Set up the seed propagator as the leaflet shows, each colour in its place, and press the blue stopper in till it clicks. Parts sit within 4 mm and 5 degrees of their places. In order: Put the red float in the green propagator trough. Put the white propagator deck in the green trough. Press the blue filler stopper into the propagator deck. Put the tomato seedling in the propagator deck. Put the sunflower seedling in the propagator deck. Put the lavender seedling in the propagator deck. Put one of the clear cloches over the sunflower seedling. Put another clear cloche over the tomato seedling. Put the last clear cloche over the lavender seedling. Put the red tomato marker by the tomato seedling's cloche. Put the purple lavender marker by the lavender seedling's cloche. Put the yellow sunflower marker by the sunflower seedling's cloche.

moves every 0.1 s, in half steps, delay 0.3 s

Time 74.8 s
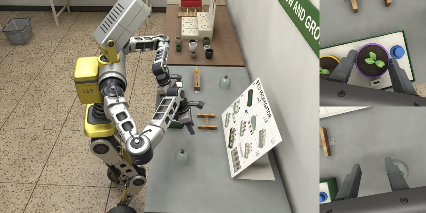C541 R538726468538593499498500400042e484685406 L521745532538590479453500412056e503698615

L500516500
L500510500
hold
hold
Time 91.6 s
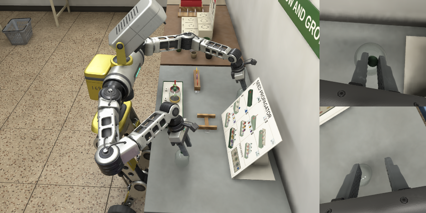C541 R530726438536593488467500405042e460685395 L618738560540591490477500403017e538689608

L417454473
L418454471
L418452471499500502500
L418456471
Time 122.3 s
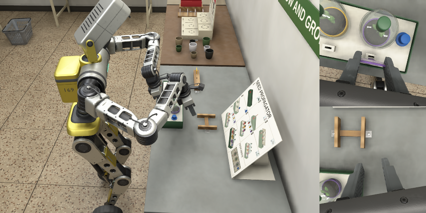C541 R541726498537593507519500402032e488690431 L507742533537593498495500400039e490688606

L500512500
L500510500
L500510500
L500512500
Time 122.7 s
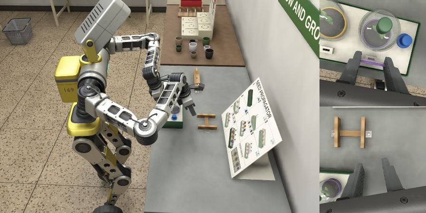C541 R541726498537593507519500402032e488690431 L508745533537593498495500400039e490689606

L500512500
L500512500
L500510500
L498510499
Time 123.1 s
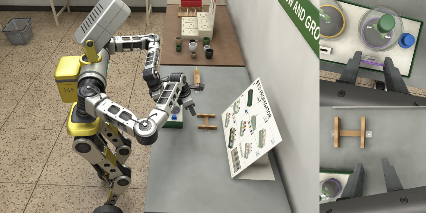C541 R541726498537593507519500402032e488690431 L508747533537593498495500400039e490690606

L498508499
hold
hold
L500500500500500500511
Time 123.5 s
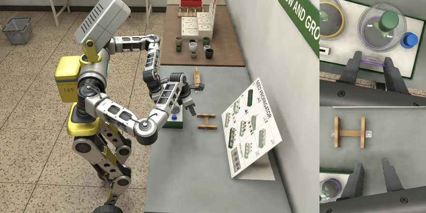C541 R541726498537593507519500402032e488690431 L508750533537593498495500400039e490692606

hold
hold
hold
hold
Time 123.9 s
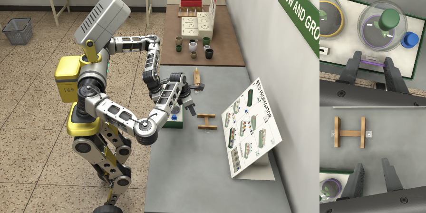C541 R541726498537593507519500402032e488690431 L508750533537593498495500400050e490692606

L497490501
L492478502
L486458503
L483438508
L487420520
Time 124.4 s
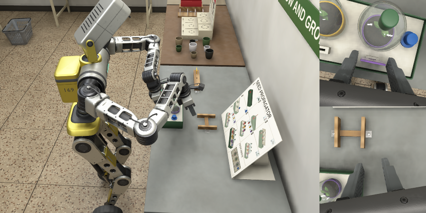C541 R541726498537593507519500402032e488690431 L507748533537593498495500400050e490691606

L495414535
L518428553
L542448567501500498500
L561474575501500496500
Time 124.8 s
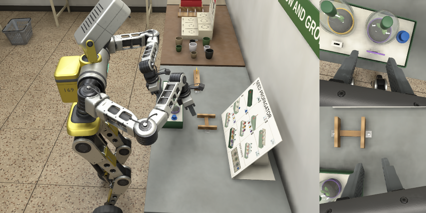C541 R541726498537593507519500402032e488690431 L505734536537593498495500400050e489685608

L570496576
L574510576499500497500
L573518578499500497500
L568520582501500496500
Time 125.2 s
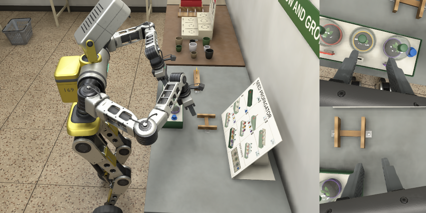C541 R541726498537593507519500402032e488690431 L515725551539592498495500400050e484679621

L564518584501500496503e464504539
L557518587501500496500
L552518591
L546520593499500497500
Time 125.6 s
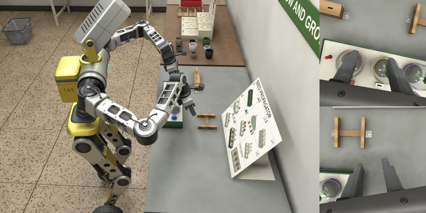C541 R541726498537593507519500402032e488690431 L532729570541591498494500400053e474682634

L542518596499500494500
L535520598
L528518601
L524518600499500497500
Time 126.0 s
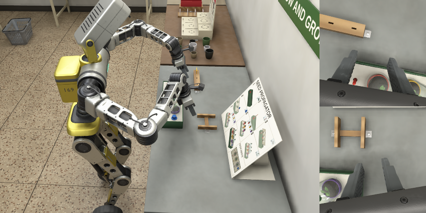C541 R541726498537593507519500402032e488690431 L542732588542590497494500400053e469684640

L523520602501500496500
L524524600501500496500
L526526594
L525532577501500498500
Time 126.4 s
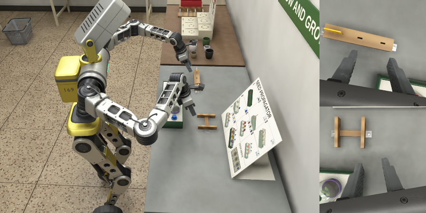C541 R541726498537593507519500402032e488690431 L549737613545589497494500400053e459687647

L524536557e509508494
L519532532501500498500e509504494
L514520514
L506510502
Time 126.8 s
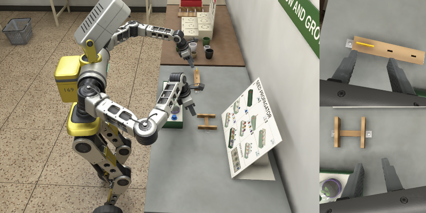C541 R541726498537593507519500402032e488690431 L554743629546589497494500400053e458689647

L501504498
hold
hold
L503506499
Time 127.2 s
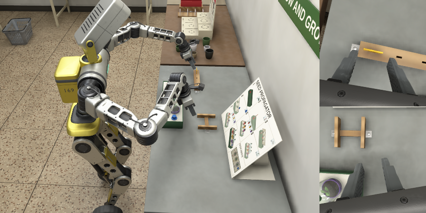C541 R541726498537593507519500402032e488690431 L556747632547588497494500400053e460690646

L508514498
L514526497
L517532500
L517532500
L514528500
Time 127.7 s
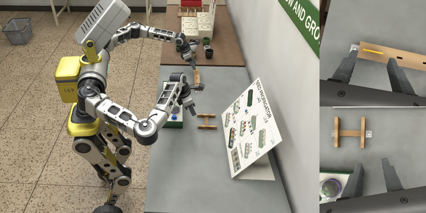C541 R541726498537593507519500402032e488690431 L557749632547588497494500400053e461691645

L511520498
L508516498
hold
hold
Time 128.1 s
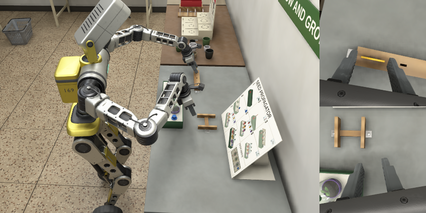C541 R541726498537593507519500402032e488690431 L561756632546588497494500400053e465694642

hold
L500500500500500500480
hold
L500500500
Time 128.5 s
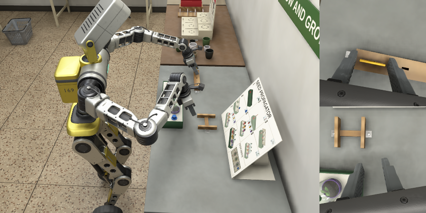C541 R541726498537593507519500402032e488690431 L562757631547588497494500400053e466695641

hold
L500494500
L500486500500500500493
L500474500500500500504
L500466500
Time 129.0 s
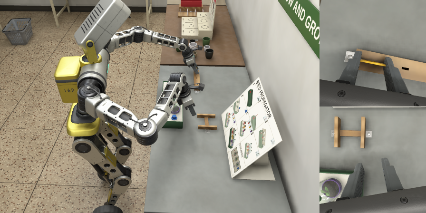C541 R541726498537593507519500402032e488690431 L562757631547588497494500400039e466695641

L497458498
L492448490
L480446469
L464452447
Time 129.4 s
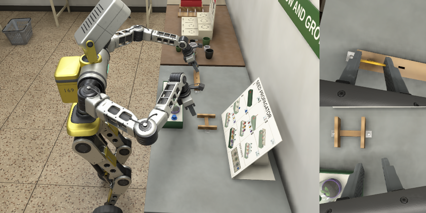C541 R541726498537593507519500402032e488690431 L562752631547588497494500400039e465693642

L451458429
L446460423e477478516
L445462420e486478510
L446462418
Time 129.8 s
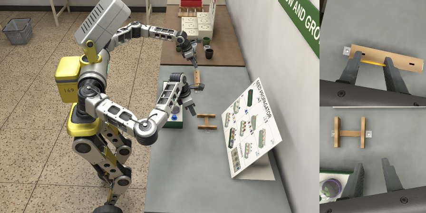C541 R541726498537593507519500402032e488690431 L557741625547588498494500400039e462689645

L446462418
L444460419
L444460419
L446462418
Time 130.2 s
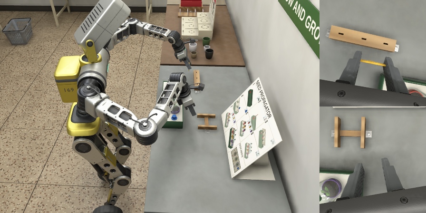C541 R541726498537593507519500402032e488690431 L544731605547588498494500400039e458684648

L446462418
L445462417
L445468417e534472475
L443478416e541472465
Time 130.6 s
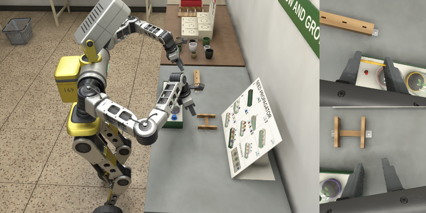C541 R541726498537593507519500402032e488690431 L533724590547588498494500400039e460682646

L442498418e545486458
L445524420
L455552434
L467578452
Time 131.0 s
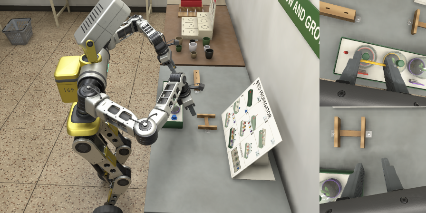C541 R541726498537593507519500402032e488690431 L520717572547588498494500400039e468676640

L480586469
L490578483498500499500
L496560495
L498540499
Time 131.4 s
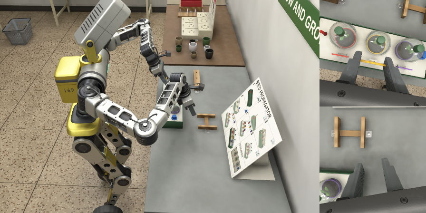C541 R541726498537593507519500402032e488690431 L509730557547588498494501400039e478683629

L500522500
hold
hold
hold
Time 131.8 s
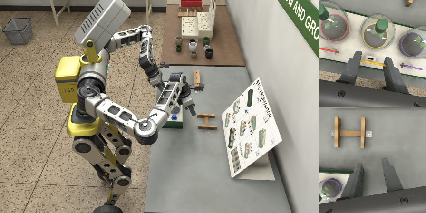C541 R541726498537593507519500402032e488690431 L508741555547588497494500400039e478688629

L502500501
L504504501
L507508500
L506510499
L503510499
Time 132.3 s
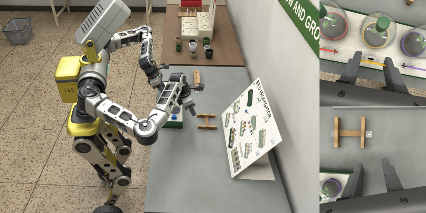C541 R541726498537593507519500402032e488690431 L509742556547588497494500400039e478688629

L501512498
L500512500
L500512500
L500510500
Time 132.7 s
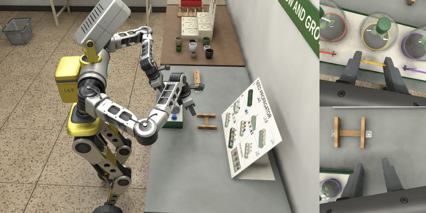C541 R541726498537593507519500402032e488690431 L510744555547588497494500400039e478690629

L500510500
L500512500
L500512500
L500510500
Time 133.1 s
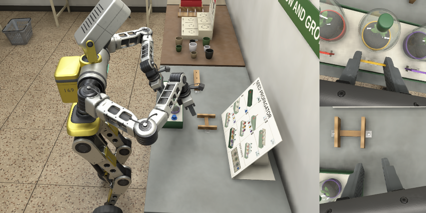C541 R541726498537593507519500402032e488690431 L510746555547588497494500400039e478691629

L500510500
L500508500
hold
hold
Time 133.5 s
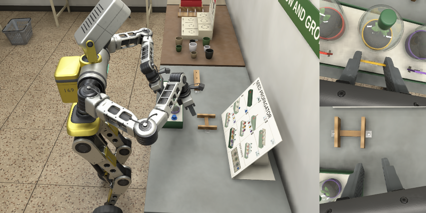C541 R541726498537593507519500402032e488690431 L510749555547588497494500400039e478692628

hold
L500500500500500500511
hold
hold
hold
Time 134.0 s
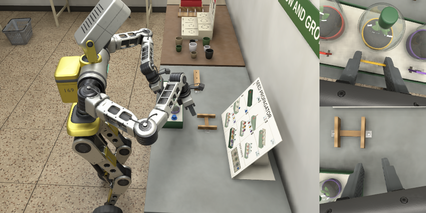C541 R541726498537593507519500402032e488690431 L510750555547588497494500400039e478693628

L497494501
L493486500
L486470500
L479454503
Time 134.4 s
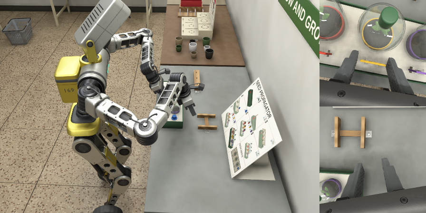C541 R541726498537593507519500402032e488690431 L510750555547588497494500400050e478693628

L469436506
L466418511
L469408520
L477406528
